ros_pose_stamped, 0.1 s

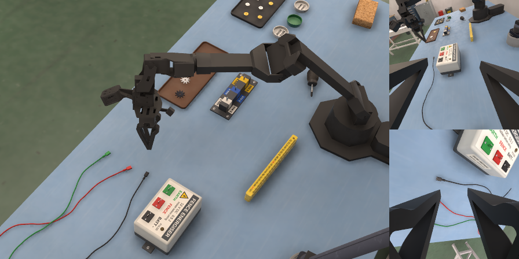R 476 -72 122, -23 43 -87, -40 77 49, 34. L 285 297 223, 5 -95 -32, -94 6 -33, 66. Camera 73 540 1242, 24 -52 -82, -87 -49 6
right_pose: {position: {x: 0.4758, y: -0.0721, z: 0.1216}, orientation: {x: 0.231, y: -0.939, z: -0.246, w: 0.063}}
right_gripper: {position: 0.0340}
left_pose: {position: {x: 0.2847, y: 0.2969, z: 0.2225}, orientation: {x: 0.479, y: -0.654, z: 0.489, w: 0.321}}
left_gripper: {position: 0.0660}

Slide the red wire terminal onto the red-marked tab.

right_pose: {position: {x: 0.4959, y: -0.0580, z: 0.1090}, orientation: {x: 0.333, y: -0.922, z: -0.196, w: -0.006}}
right_gripper: {position: 0.0342}
left_pose: {position: {x: 0.2849, y: 0.2968, z: 0.2227}, orientation: {x: 0.479, y: -0.654, z: 0.490, w: 0.321}}
